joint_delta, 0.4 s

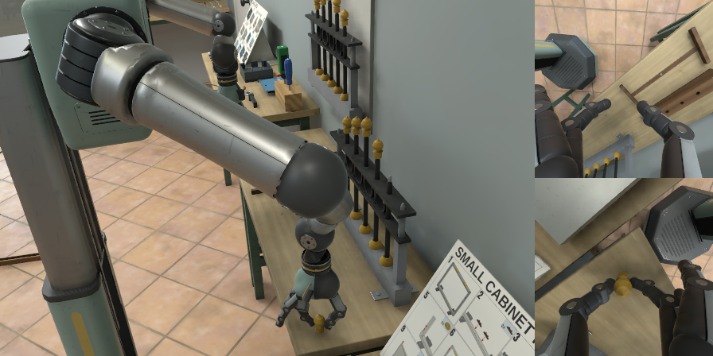R joints 64 40 -114 98 -51 -25 -6, 387 -209 810, 0 0 -100, -86 51 0, 18, tips 0 -20 144, 23 81 143, 0 15 146, -23 83 143. L joints 104 93 -127 121 -70 -12 -19, 320 465 999, 0 0 -100, 71 71 0, 37, tips 0 28 145, 23 -103 129, 0 -26 147, -23 -102 129. Torso joints 910. Base. Camera 178 -1009 1618, 14 87 -48, 98 -20 -8

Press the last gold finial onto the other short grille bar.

R560510540563404524572486t500509497i500496501m500487495r500498501 L500500500499500500500499t500500500i500501500m500500500r500500500 B500500500
